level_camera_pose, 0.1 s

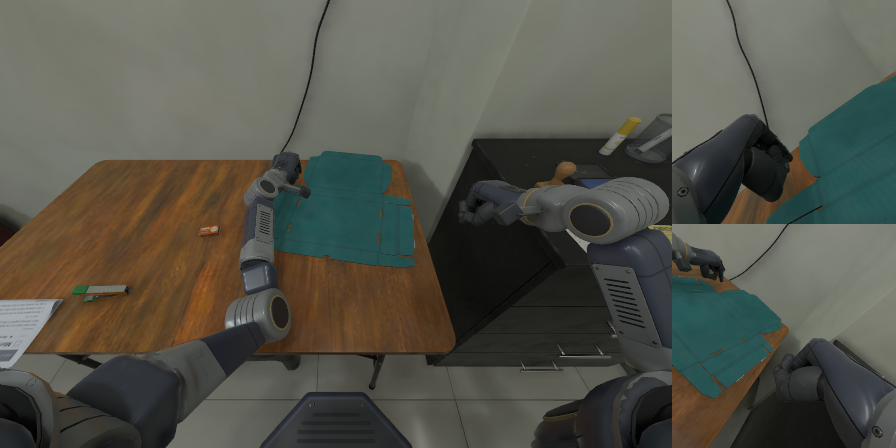R 279 387 358, -12 97 20, -15 -21 97, 0, tips 34 65 84, 17 50 125, 7 43 75, -10 40 67, -22 39 60. L -126 492 677, 14 76 64, -17 65 -74, 0, tips 21 -44 80, 17 -48 125, 6 -44 75, -10 -40 66, -23 -39 60. Base. Head 0 48. Camera 548, 0 75 67, 100 0 0
R570597340488597520485479597000t500500500i500500500m500500500r500500500l500500500 L469623419514576564483565426000t500500500i500500500m500500500r500500500l500500500 B500500500 E500500

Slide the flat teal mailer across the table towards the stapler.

R566601350489595528486471595000t493481497i497499500 L469622420i501499500m499500501r500501501 E499500
